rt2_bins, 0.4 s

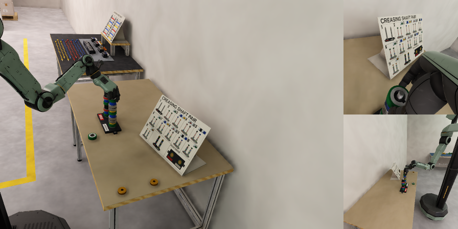R 530 399 222, 20 22 -96, 73 -68 -1, 27, tips 19 24 149, 19 87 150, 8 54 76, -13 52 67. Base. Camera 499 -971 947, 25 82 -51, 97 -22 13

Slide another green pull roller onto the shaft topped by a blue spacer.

0 124 125 130 128 128 128 168 129 120 128 128 138 128 128 127 133 128 126 132 128 128 128
